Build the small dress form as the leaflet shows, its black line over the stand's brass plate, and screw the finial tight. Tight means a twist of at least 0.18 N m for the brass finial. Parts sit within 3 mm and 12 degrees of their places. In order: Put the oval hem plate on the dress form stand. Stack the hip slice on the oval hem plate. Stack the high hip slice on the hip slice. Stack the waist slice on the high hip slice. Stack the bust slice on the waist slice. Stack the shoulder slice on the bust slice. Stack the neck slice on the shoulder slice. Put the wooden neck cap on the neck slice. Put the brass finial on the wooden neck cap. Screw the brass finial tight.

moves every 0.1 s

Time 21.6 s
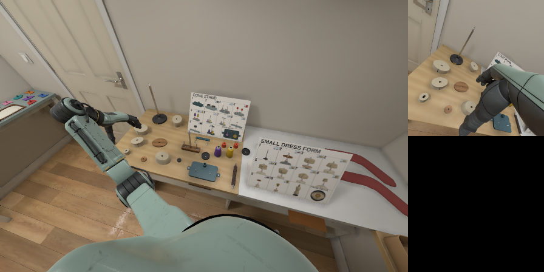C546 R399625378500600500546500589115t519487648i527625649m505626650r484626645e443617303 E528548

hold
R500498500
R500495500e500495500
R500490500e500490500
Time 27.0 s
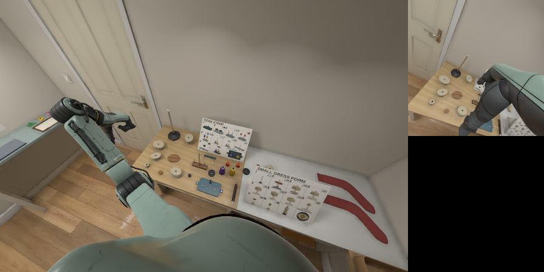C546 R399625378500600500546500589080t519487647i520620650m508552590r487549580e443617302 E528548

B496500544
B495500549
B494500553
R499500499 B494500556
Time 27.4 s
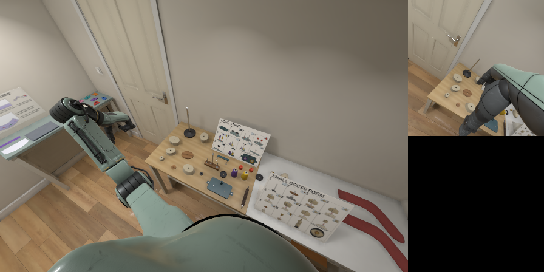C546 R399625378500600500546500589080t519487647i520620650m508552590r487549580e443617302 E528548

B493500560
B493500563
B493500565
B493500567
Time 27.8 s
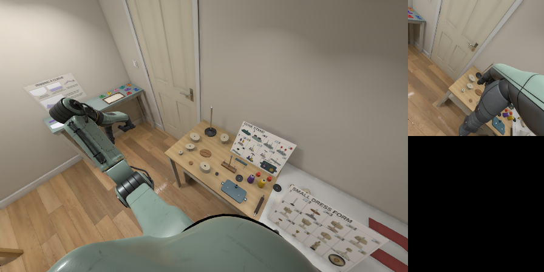C546 R399625378500600500546500589080t519487647i520620650m508552590r487549580e443617303 E528548

B492500568
B492499569
B493499569
B493499567
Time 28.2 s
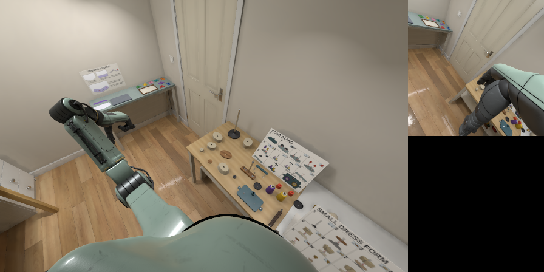C546 R399625378500600500546500589080t519487647i520620650m508552590r487549580e443617303 E528548

B493499566
B493500564
B493500561
B493500559
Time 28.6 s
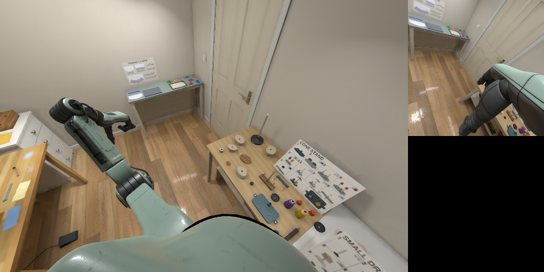C546 R399625378500600500546500589080t519487647i520620650m508552590r487549580e441616301 E528548

B494500556
B494500552
B495500547
B496500542
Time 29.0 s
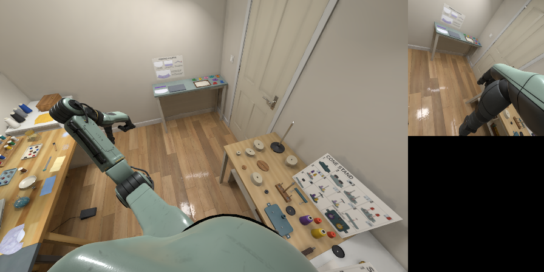C546 R399625378500600500546500589080t519487647i520620650m508552590r487549580e443617303 E528548

B496500536
R502500501 B496500530
B497500525
B498500519
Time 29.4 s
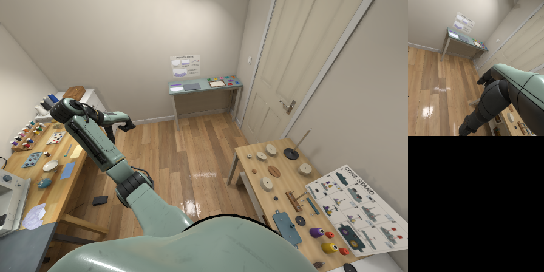C546 R399625378500600500546500589080t519487647i520620650m508552590r487549580e442617302 E528548

B499500513
R502499501 B499500506
B502500499
R501500500 B507500491
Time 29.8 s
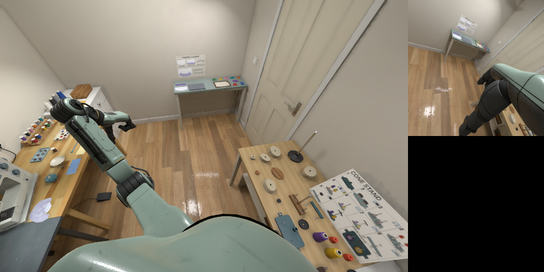C546 R399625378500600500546500589080t519487647i520620650m508552590r487549580e443617303 E528548

B514500482
B521499474
R503501504 B528499466
B534499460
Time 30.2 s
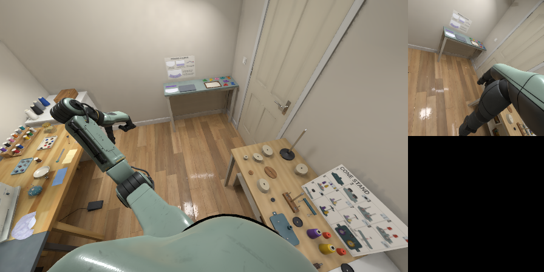C546 R400625378500600501547499589080t519487647i520620650m508552590r487549580e443617303 E528548

R503500502 B540498453
B545498446
B549497443
B551497440
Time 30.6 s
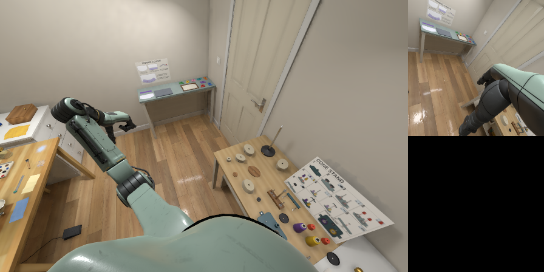C546 R400625378500600500546500589080t519487647i520620650m508552590r487549580e443617303 E528548

B554497437
B555496436
B556496435
B556496437
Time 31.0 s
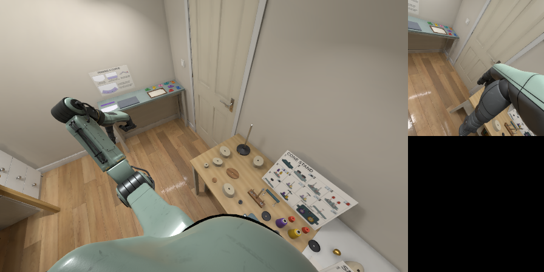C546 R400625378500600500547500589080t519487647i520620650m508552590r487549580e444617303 E528548

B554497439
B551497441
B548497444
B544497449
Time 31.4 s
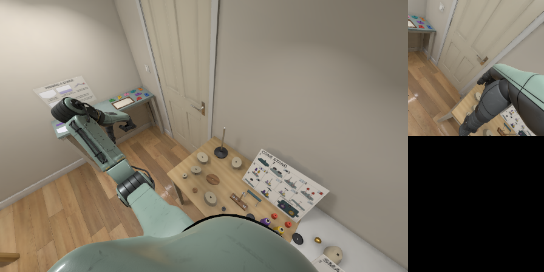C546 R400625378500600500546500589080t519487647i520620650m508552590r487549580e443617302 E528548

B539498455
B534498462
R499499498 B528499468
B522499476
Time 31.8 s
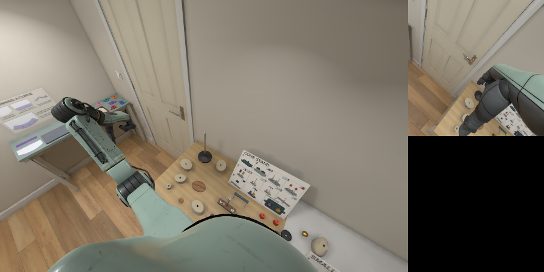C546 R400625378500600500546500589080t519487647i520620650m508552590r487549580e443617302 E528548

R498499497 B514499484
R497499496 B507499491
hold
hold
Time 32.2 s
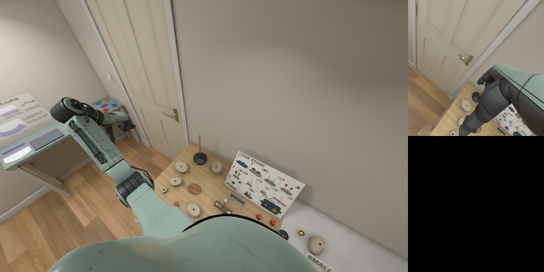C546 R399625378500600500546500589080t519487647i520620650m508552590r487549580e442617302 E528548

hold
hold
B500500500
R501503500
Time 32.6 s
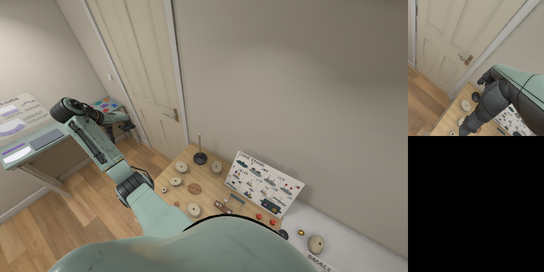C546 R399625378500600500546500589080t519487647i520620650m508552590r487549580e443617302 E528548

R500509499e500509500
R499517499e500517500
R500523500e500522500
R500524501e501523499
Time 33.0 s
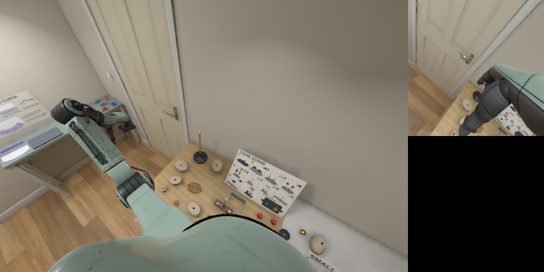C546 R399626378500600500546500589080t519487647i520620650m508552590r487549580e443619303 E528548

R501522501e500522500
R500517500e499519501
R500510499e498513501
hold
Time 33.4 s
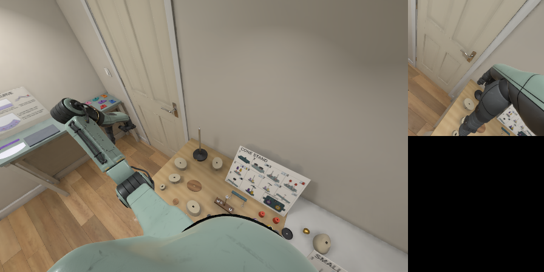C546 R399625378500600500546500589080t519487647i520620650m508552590r487549580e443617303 E528548

hold
hold
hold
hold
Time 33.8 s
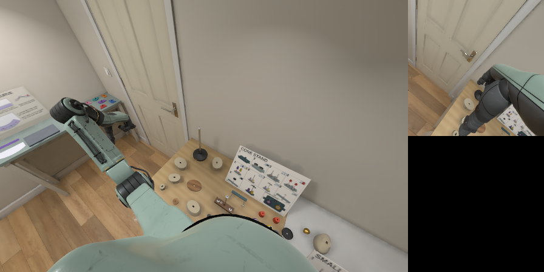C546 R399625378500600500546500589080t519487647i520620650m508552590r487549580e443617303 E528548

R512513498501499502500i499502499
R524527496502498504500t500502501i499500500
R531535495502498505500t500505501
R534537495502498505500i500500499
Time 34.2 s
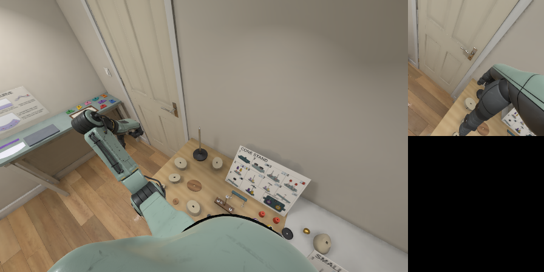C546 R407635377495600503544500590078t520488648i519619650m508552590r487549580e452629299 E528548

R535539494502498505500t500505501
R535540494503498505500i500497500
R534539494503498505500i500497500
R535539493502498505500t500503500i500496500
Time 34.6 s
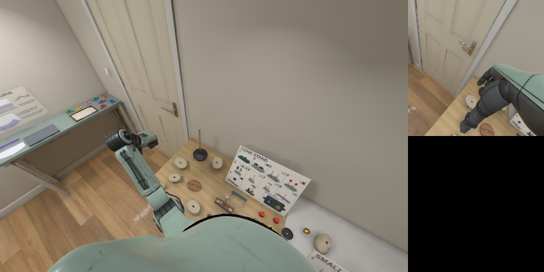C546 R424654374486599507541500591071t520494649i519615650m508552590r487549580e469645289 E528548

R536539493502498505500t500505500i500496500
R536539493502498506500t499500500i500496500
R535537492502498506500t500511502i501484501m500500497r500500497
R535537491502498505500t500500499i500498500m501500500r500499500
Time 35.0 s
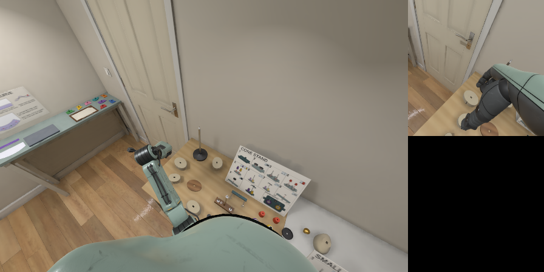C546 R439671371477597509538501593058t519501650i520604651m508552588r487549578e486657276 E528548

R535538492503498505500t501503499i500498500m500500501r500500501
R536537492503498505500t500502498i499502499
R537537490502499505500t500507499i500497499
R537536490502499505500t500507501i500493500m500500498r500500499
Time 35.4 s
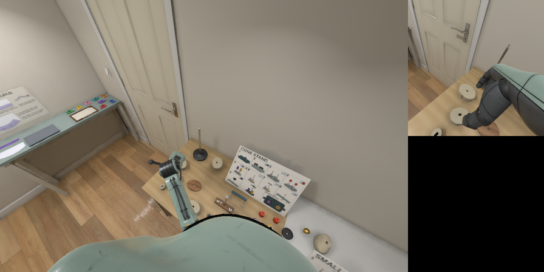C546 R455687367469595511535501594053t520505649i520604650m508552590r487548580e501662260 E528548

R537536490502499505500t501519500i502480499m500500496r500500496
R537535489502499505500t500502500i500497500m501500500r500500499
R538534489502500505500t499501499m500500502r500500501
R538535489502500504500t499498499i499507500
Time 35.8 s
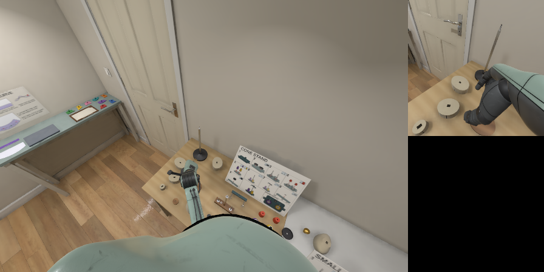C546 R471702363462592512533501594045t520512649i520599650m508552589r487548579e508663245 E528548

R537536489502500504500t499500500i500503500
R536537490502501504500i500501500
R532539491502501504500t500499500
R525540492502500503500
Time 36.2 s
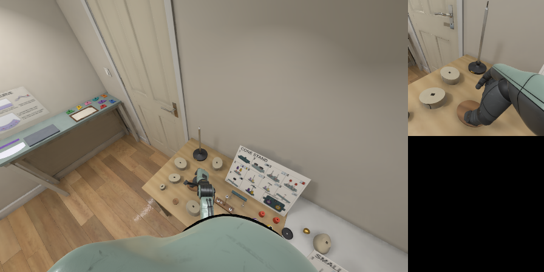C546 R486719359456588515533501594045t519512649i520600650m508552590r487548580e509663235 E528548

R515537496
R506532499501501501500
R501519500
R500506500
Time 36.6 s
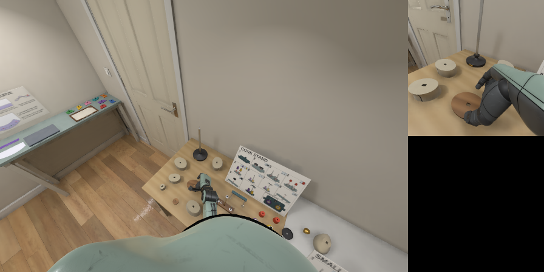C546 R488730358454587516533500594045t519512649i520600650m508552590r487548580e508663235 E528548

R500500500
hold
R500501500
R496506501500500499500
R492512502
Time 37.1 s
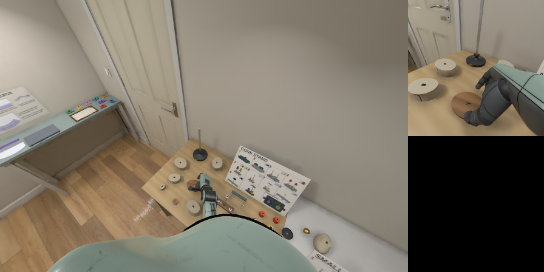C546 R488731359455588516534500594045t519512649i520600650m508552590r487548580e508663236 E528548

R492513503
R494511502
R496509501
R497507501
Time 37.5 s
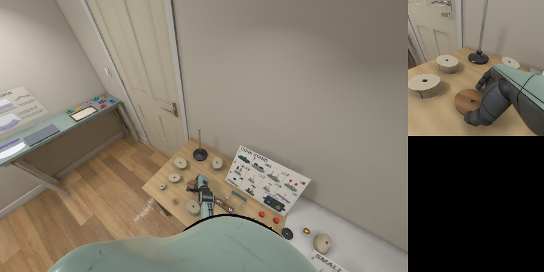C546 R485737359455588516534500594045t519512648i520600650m508552590r487548580e508663238 E528548

R498504501
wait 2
Rt500503500i500498500
Rt500506500i500494500
Rt500510500i500491500
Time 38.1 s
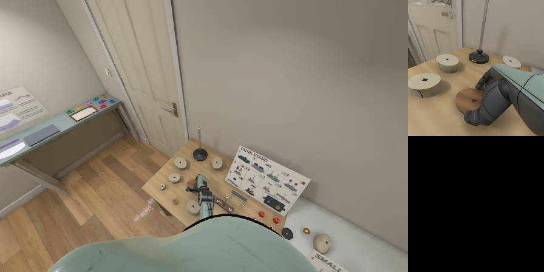C546 R484738360455588516534500594043t520513648i520598650m508552590r487548580e508663239 E528548

Rt500512500i500489500
Rt500503500i500497500m500500499
Rt500507499i501493499m500500497r500500497
Rt500512498i501488498m500499496r500500496
Rm500500496
